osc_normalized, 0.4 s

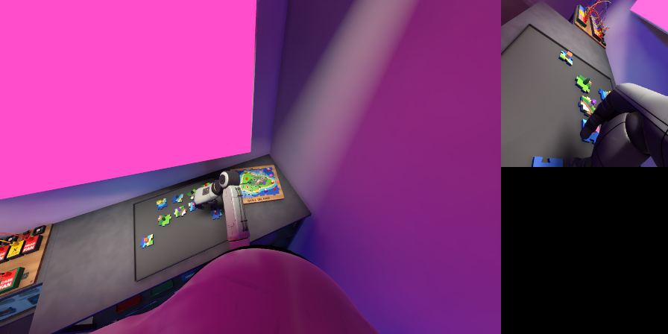R 478 290 72, 8 7 -99, -21 98 5, 17, tips 20 31 148, 21 81 150, 8 52 90, -14 48 80. Base. Head 9 50. Camera 106 11 868, 64 10 -76, 15 -99 0

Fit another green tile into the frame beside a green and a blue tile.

[-0.121, 0.718, -0.037, -0.005, -0.055, 0.172, 0.70, 0.000, 0.000, 0.000, 0.000, 0.000, 0.000, 0.000, 0.000, 0.000, 0.000, 0.000, 0.000, 0.000, 0.000, 0.000, 0.000, 0.000]
